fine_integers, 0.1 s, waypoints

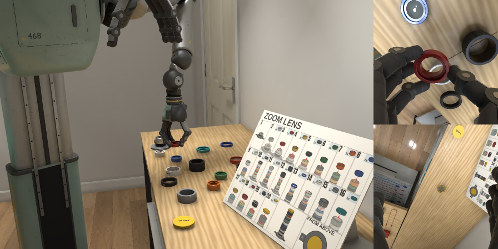R 515 44 1348, 0 0 -100, 0 100 0, 126, tips 0 -75 145, 23 74 147, 0 74 147, -23 74 147. L 108 423 950, 0 -1 -100, 93 38 -1, 36, tips 0 22 143, 23 -24 146, 0 -32 147, -23 -13 143. Base. Camera 1216 -420 1363, -75 61 -24, 64 77 -5
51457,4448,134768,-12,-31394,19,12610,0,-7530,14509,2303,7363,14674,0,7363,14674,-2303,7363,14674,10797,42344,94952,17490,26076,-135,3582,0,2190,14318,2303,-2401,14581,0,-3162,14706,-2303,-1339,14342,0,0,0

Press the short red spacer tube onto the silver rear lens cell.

51454,4409,134716,-10,-31408,7,12610,0,-7528,14510,2303,7360,14675,0,7360,14675,-2303,7360,14675,-91,44884,95952,17676,26146,-325,2140,0,-116,13312,2303,-957,14153,0,-755,14056,-2303,-1237,14314,-59,31,3
